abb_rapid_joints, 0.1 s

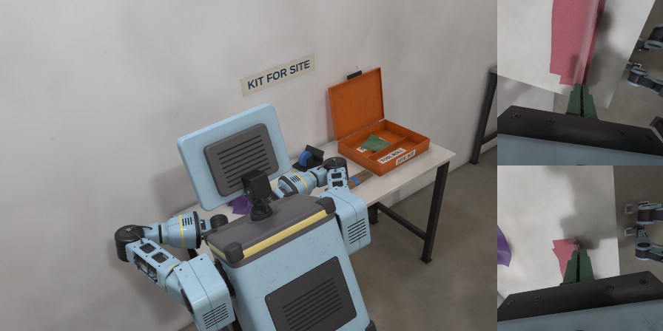R joints 106 42 -90 137 -112 92 3, 373 -146 58, 20 0 -98, -98 -2 -20, 2. L joints 120 26 -103 132 -108 84 18, 368 76 58, 22 1 -98, -98 0 -22, 2. Torso joints 400. Base. Camera -678 370 1213, 75 -34 -56, -48 -87 -13
T_ROB_R: MoveAbsJ [106.4,42.4,-89.7,137.1,-112.1,91.9,3.3], vmax, fine, tool0;
T_ROB_R: g_MoveTo 2.4;
T_ROB_L: MoveAbsJ [120.1,26.1,-103.0,131.7,-108.0,83.7,17.8], vmax, fine, tool0;
T_ROB_L: g_MoveTo 2.2;
Set_torso [400.1];
Set_base [0.0,0.0,0.0];

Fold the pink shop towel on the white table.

T_ROB_R: MoveAbsJ [109.8,41.8,-85.7,130.7,-102.9,92.9,-2.8], vmax, fine, tool0;
T_ROB_R: g_MoveTo 0.0;
T_ROB_L: MoveAbsJ [122.7,27.5,-99.1,126.1,-99.3,83.9,9.5], vmax, fine, tool0;
T_ROB_L: g_MoveTo 0.0;
